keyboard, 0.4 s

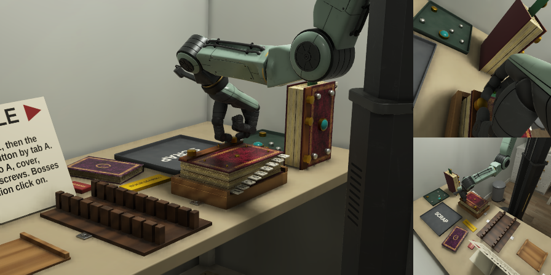R 74 446 1640, 0 100 1, 86 -1 51, 5, tips 19 39 128, 24 72 130, 8 52 80, -13 49 72. Base. Camera 535, 0 26 97, 100 -1 0

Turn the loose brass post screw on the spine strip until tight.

> a1 r1 s1 e15 x5 middle 0 1 -4 ring 0 1 -3
